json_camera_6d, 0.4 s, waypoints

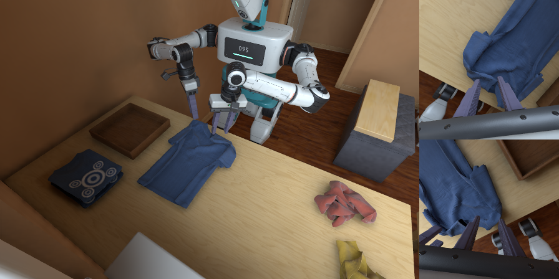R -69 -117 948, 12 78 62, -28 -57 77, 45. L 42 -38 871, -16 66 74, -96 6 -26, 42. Base. Camera 690, 0 -70 -71
{"right": {"position": [-0.069, -0.117, 0.948], "rotation": [-0.951, 0.268, -0.154, -0.285, -0.569, 0.771], "gripper": 0.045}, "left": {"position": [0.042, -0.038, 0.871], "rotation": [0.212, 0.752, -0.625, -0.964, 0.055, -0.261], "gripper": 0.042}, "base": [0.000, 0.000, 0.000]}

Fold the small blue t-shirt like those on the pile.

{"right": {"position": [-0.057, -0.113, 0.971], "rotation": [-0.955, 0.067, 0.290, 0.185, -0.630, 0.754], "gripper": 0.048}, "left": {"position": [0.036, -0.034, 0.893], "rotation": [0.609, 0.711, -0.352, -0.760, 0.397, -0.514], "gripper": 0.045}, "base": [0.000, 0.000, 0.000]}
